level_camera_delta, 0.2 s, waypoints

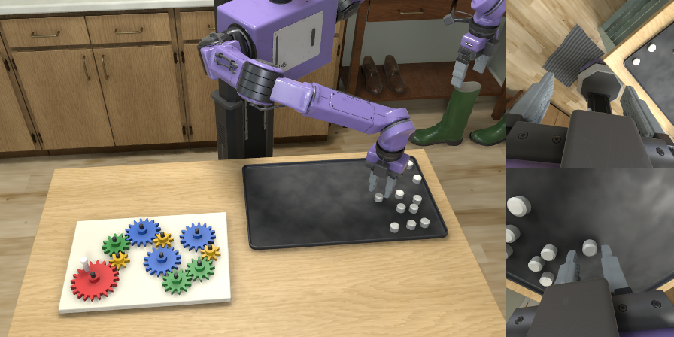R 331 997 989, 0 100 0, -84 0 55, 33. L 567 788 1205, 0 100 0, -75 0 -66, 94. Base. Camera 1912, 0 68 73, 100 1 0

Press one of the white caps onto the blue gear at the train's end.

R500522500500498500500 L501500500 B500500500
